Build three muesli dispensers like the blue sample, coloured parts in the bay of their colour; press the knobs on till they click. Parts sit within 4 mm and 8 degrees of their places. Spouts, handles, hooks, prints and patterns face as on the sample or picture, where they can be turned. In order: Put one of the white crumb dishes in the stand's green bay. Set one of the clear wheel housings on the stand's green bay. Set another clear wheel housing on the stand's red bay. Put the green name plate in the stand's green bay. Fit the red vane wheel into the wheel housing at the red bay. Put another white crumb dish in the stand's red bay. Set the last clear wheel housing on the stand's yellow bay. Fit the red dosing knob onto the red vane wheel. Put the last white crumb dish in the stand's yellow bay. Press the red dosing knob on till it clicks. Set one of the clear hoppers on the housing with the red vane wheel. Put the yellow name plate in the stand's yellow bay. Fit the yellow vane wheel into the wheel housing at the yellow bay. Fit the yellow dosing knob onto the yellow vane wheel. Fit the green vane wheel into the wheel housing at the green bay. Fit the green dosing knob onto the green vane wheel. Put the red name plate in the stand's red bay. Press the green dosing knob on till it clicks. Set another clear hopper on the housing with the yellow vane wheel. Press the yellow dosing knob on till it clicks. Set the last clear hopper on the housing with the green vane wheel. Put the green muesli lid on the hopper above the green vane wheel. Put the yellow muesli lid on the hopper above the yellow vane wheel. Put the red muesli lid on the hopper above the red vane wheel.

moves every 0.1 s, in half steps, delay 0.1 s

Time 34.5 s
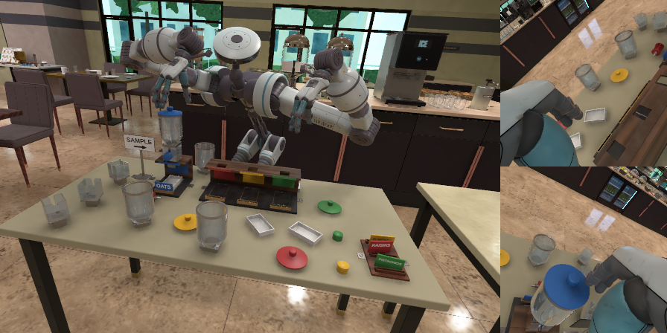C524 R433553523500600500444500417119t521486652i530630654m506630655e358519616 L557563500500600500555500583119t521514652i530370654m506370654e645583565

hold
R500496500 L500496500
R500488500e499516488 L500488500e496496495
R502476501e499522484 L502476501e493490492
R500466500e502512483 L499466502e495478493
R499458502e505500487 L499460502500500500500e497468494
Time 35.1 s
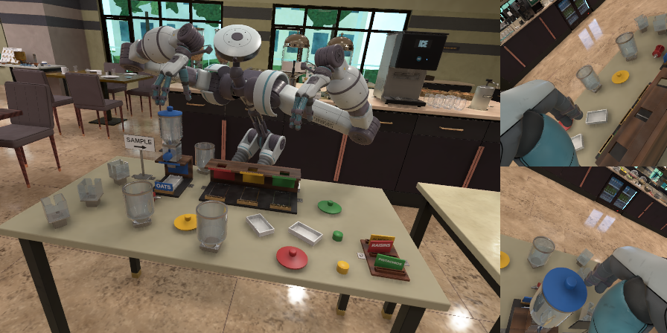C524 R433550523500600499444500417119t521486652i530630654m506630655e358522615 L557559500500600500555500583119t521514652i530370654m506370654e645582564

R502446501499500502500e506490488 L500446500e496460491
R502440501e509486487 L502440501e495454488
R502444501e510482489 L500442500e496454491
R500452500e507478495 L500452500e497456496
R500454500e506476497 L500452500e499458497
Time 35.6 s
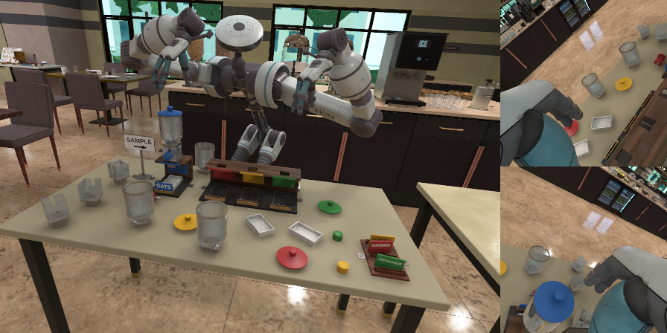C524 R433535523500600499444499417119t521486652i530630654m506630655e360519611 L557545500499600499555501583119t521514652i530370654m506370654e643571562

R500452500e506474497 L500452500e499458497
R500452500e506472497 L500452500e499458497
R500454500e506472497 L500456500e498458499
R501450498e508470497 L500450500e499456497
R500450500e508470497 L500450500497500501500e500456500
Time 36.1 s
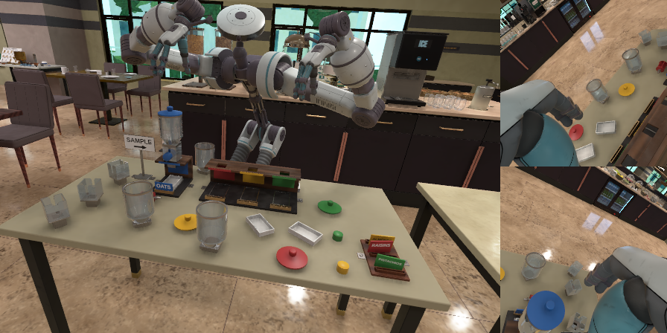C524 R433523523500600499444499417119t521486652i530630654m506630655e362512610 L557533500500600500555500583119t521514652i530370654m506370654e643560561

R500454500e507470499 L500452500e498458499
R500456500e507472499 L500458500500500500500e498460499
R500452500e508470497 L500452500e497454496
R500454500e510472498 L500452500e499454497
R500456500e509474500 L500456500e498458499
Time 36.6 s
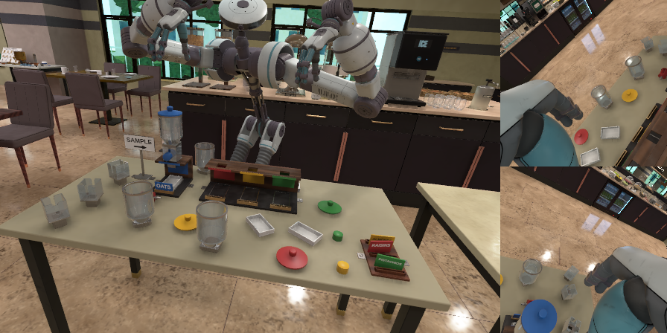C524 R433510523500600499444499417119t521486652i530630654m506630655e364504610 L557520500499600499555501583119t521514652i530370654m506370654e642548560

R500458500e509476500 L500458500e497460501
R500460500e511476501 L500458500e499460502
R501470498e511484501 L500466500e498466504
R499482497e511494501 L499480497e498476504
Re511510497 L499490497e496488500
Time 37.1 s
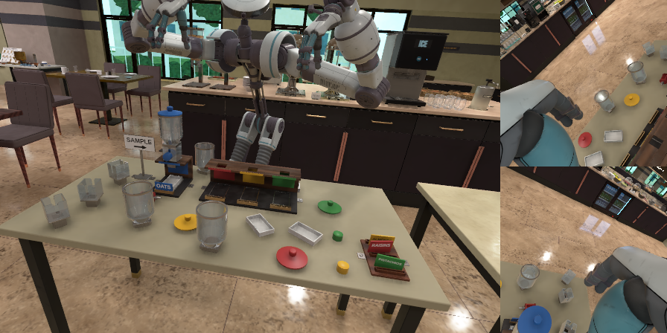C524 R433500523500600499444499417119t521486652i530630654m506630655e367498610 L557510500499600499555501583119t521514652i530370654m506370654e642537560

R499504497501500498500 L499500497503500499500e496498498
Re505514494
L500498500500500500500
hold
hold
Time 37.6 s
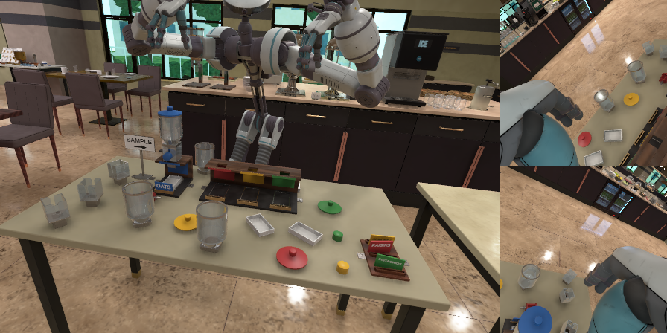C524 R433501522501600500444500417119t521486652i530630654m506630655e368501609 L557510500500600500555500583119t521514652i530370654m506370654e641536560

B501501502
B503505509
B507512519
B510519530
R508500493 B513526540
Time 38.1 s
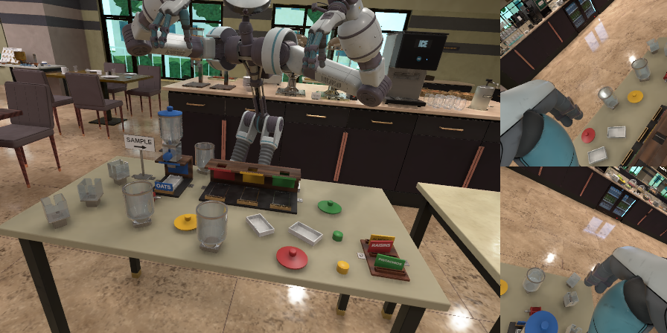C524 R438500518501600499447500415119t521486652i530630654m506630655e371501603 L564509499500600499552500585119t521514652i530370654m506370654e645536561

B516531548
B518534554
B519536557
B519537558
B519537557
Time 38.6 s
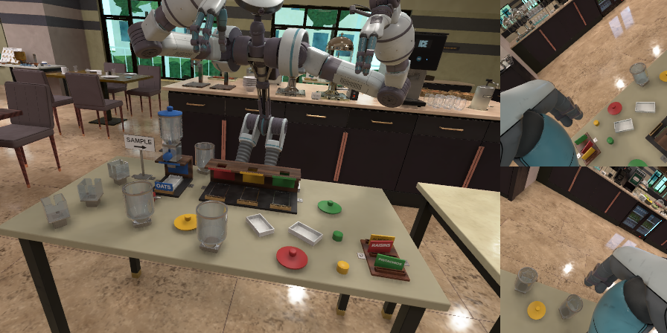C524 R478501490501600500463500407119t521486652i530630654m506630655e394501565 L605510495500600500536500593119t521514652i530370654m506370654e671536571

B518535555
B516531550
B513526543
B511521533
B508515523
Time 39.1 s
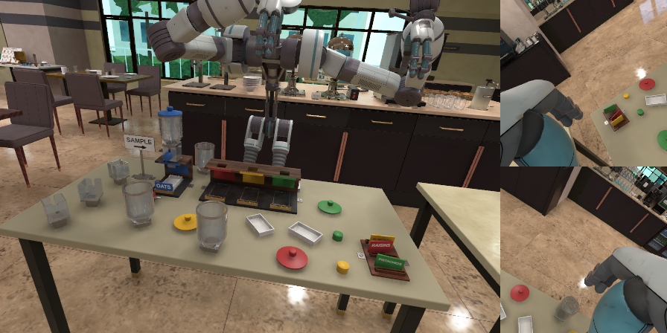C524 R521501471500600500480500402119t521486652i530630654m506630655e425500528 L645511498499600500519500598119t521514652i530370654m506370654e697536586

B504507512
hold
hold
hold
hold
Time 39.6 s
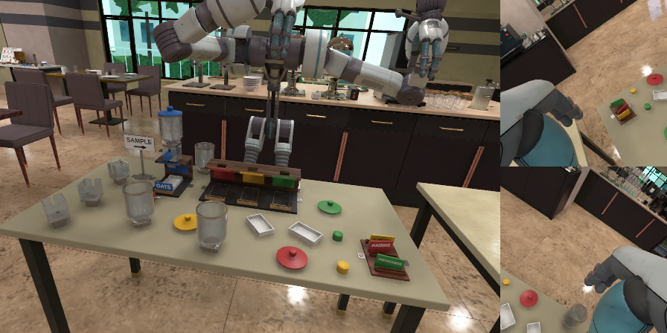C524 R528500469501600500483500401119t521486652i530630654m506630655e434500521 L650510500500600500516500599119t521514652i530370654m506370654e702536590

hold
hold
hold
hold
R495502502 L495502502
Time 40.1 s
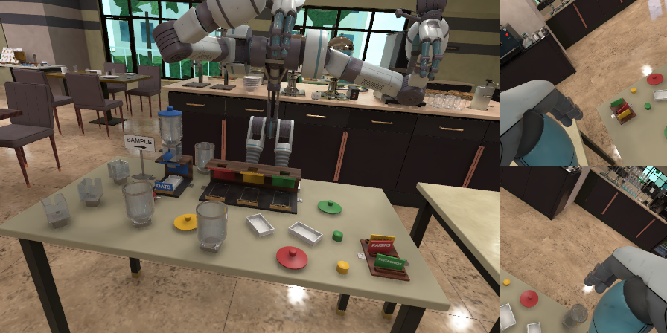C524 R528501469501600500483500401119t521486652i530630654m506630655e434501521 L651510500500600500516500599119t521514652i530370654m506370654e702536590

R480512499t500503501i500497501m500496500e470494514 L483516502500508500500t500497501i500503501m500504500
R461526498501498498500t500507501i500493501m500493500e441488531 L466534505500516500500t500496501i500505501m500505500
R439534496500496496500t500510501i500490501m500490500e422494543 L447548506500522500500t500496501m500505500
R424542495500496496500t500511500i500490500m500490500e417516547 L435556509500526500500t500497501m500502500
R412552495500496496500t500510500i500491500m500489500e417538552 L425568511500530500500t500492502i500505501m500504500
